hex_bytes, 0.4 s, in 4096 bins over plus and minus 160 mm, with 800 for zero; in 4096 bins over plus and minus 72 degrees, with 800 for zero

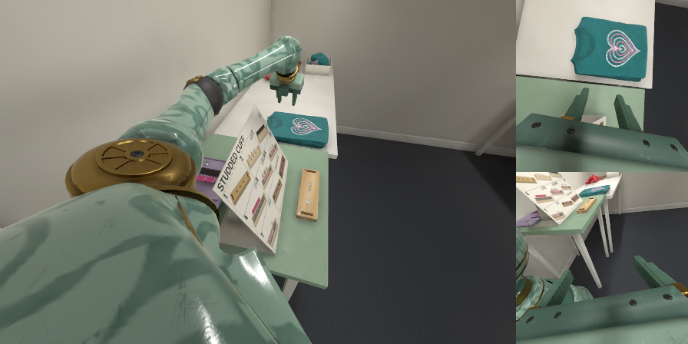R 286 496 -165, -4 42 91, 100 -3 6, 110. L 114 316 722, 15 88 45, 93 3 -36, 47. Base. Head 60 45. Camera 567, 0 70 71, 100 0 0

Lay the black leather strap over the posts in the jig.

8008008008008008000007B82199728107695EC927800800800800800
